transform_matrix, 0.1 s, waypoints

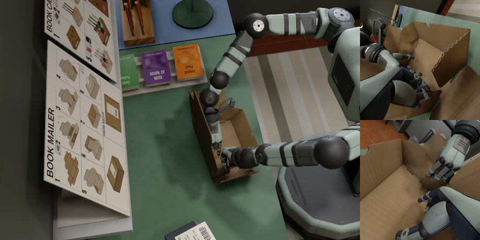R 566 -6 30, -1 -2 -100, 13 99 -2, 50, tips 17 -6 103, 15 76 107, 5 37 63, -9 33 55. L 553 103 57, 29 10 -95, -11 99 7, 0, tips 14 -31 105, 22 -41 104, 5 -41 104, -7 -25 92. Base. Camera 803 930 1653, -6 -55 -83, -97 21 -7
right matrix: -0.992 0.126 -0.009 0.566 0.126 0.992 -0.016 -0.006 0.006 -0.017 -1.000 0.030; gripper: 0.050; thumb: 0.017 -0.006 0.103; index: 0.015 0.076 0.107; middle: 0.005 0.037 0.063; ring: -0.009 0.033 0.055
left matrix: -0.951 -0.110 0.289 0.553 -0.085 0.992 0.096 0.103 -0.297 0.067 -0.953 0.057; gripper: 0.000; thumb: 0.014 -0.031 0.105; index: 0.022 -0.041 0.104; middle: 0.005 -0.041 0.104; ring: -0.007 -0.025 0.092
base: 0.000 0.000 0.000

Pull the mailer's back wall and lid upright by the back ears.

right matrix: -0.992 0.125 -0.009 0.552 0.125 0.992 -0.027 -0.023 0.005 -0.028 -1.000 0.100; gripper: 0.059; thumb: 0.012 -0.011 0.103; index: 0.013 0.088 0.104; ring: -0.009 0.033 0.056
left matrix: -0.959 -0.111 0.259 0.553 -0.089 0.992 0.093 0.107 -0.267 0.066 -0.961 0.046; gripper: 0.001; thumb: 0.016 -0.059 0.091; index: 0.017 -0.031 0.099; middle: 0.004 -0.035 0.100; ring: -0.010 -0.038 0.103
base: 0.000 0.000 -0.001
